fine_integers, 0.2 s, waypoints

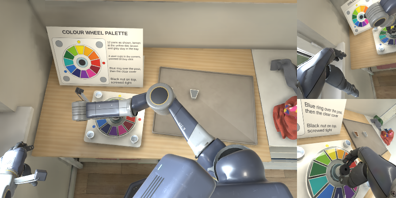R 493 58 829, 0 0 -100, 22 -98 0, 38, tips 15 20 125, 24 73 126, 6 73 125, -10 40 65, -22 39 58. L 316 354 1051, 0 0 -100, -100 0 0, 96, tips 15 12 123, 21 -106 124, 4 -106 125, -13 -107 122, -28 -104 102. Base. Camera 70 40 1847, 39 -13 -91, -33 -95 0
49271,5791,82935,-31221,-3479,46,3762,1496,2038,12468,2385,7316,12570,631,7285,12504,-978,4030,6466,-2173,3919,5776,31627,35449,105132,22188,-22181,10,9600,1503,1200,12308,2110,-10567,12423,400,-10621,12530,-1255,-10690,12154,-2816,-10437,10222,0,0,0

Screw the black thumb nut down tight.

49220,5733,82955,-29390,-10905,6,3763,1516,2049,12470,2384,7370,12564,629,7229,12501,-985,4010,6533,-2085,3947,5905,31619,35416,105152,22201,-22197,3,9600,1503,1200,12308,2110,-10567,12423,400,-10621,12530,-1255,-10690,12154,-2816,-10437,10222,-4,-3,1
